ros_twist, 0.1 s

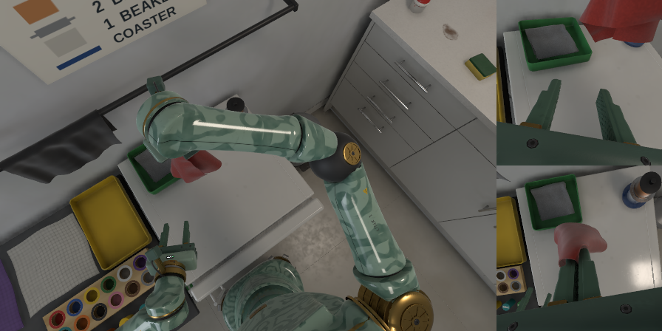R 574 -86 1269, 35 -2 -94, 5 -100 4, 2. L 464 52 1065, 74 -37 -56, -46 -89 -2, 43. Base. Camera 307 -72 1795, 25 -18 -95, -58 -82 0

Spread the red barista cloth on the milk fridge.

right_twist: {linear: {x: 0.005, y: 0.000, z: -0.003}, angular: {x: 0.07, y: 0.03, z: -0.16}}
right_gripper: {position: 0.000}
left_twist: {linear: {x: -0.004, y: -0.005, z: -0.007}, angular: {x: -0.09, y: 0.05, z: 0.12}}
left_gripper: {position: 0.043}
cmd_vel: {linear: {x: 0.000, y: 0.000}, angular: {z: 0.00}}
